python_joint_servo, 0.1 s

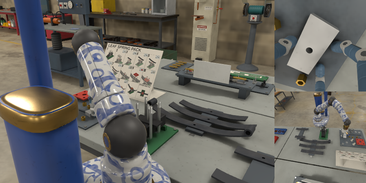R joints -68 50 -24 77 25 54 138, 398 468 885, 2 8 -100, -18 -98 -8, 59, tips 0 -52 146, 25 15 147, -28 16 147. Torso joints 529. Base. Camera -364 -373 1441, 73 57 -38, 61 -79 -2
arm.servo_j([-1.185, 0.873, -0.425, 1.344, 0.443, 0.947, 2.405])
arm.gripper.move(0.059)
arm.move_thumb(0.000, -0.052, 0.146)
arm.move_index(0.025, 0.015, 0.147)
arm.move_middle(-0.028, 0.016, 0.147)
torso.move(0.529)
base.move(0.000, 0.000, 0.000)

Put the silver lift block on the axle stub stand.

arm.servo_j([-1.184, 0.876, -0.423, 1.345, 0.446, 0.939, 2.403])
arm.gripper.move(0.053)
arm.move_thumb(0.000, -0.051, 0.146)
arm.move_index(0.020, 0.012, 0.147)
arm.move_middle(-0.024, 0.014, 0.146)
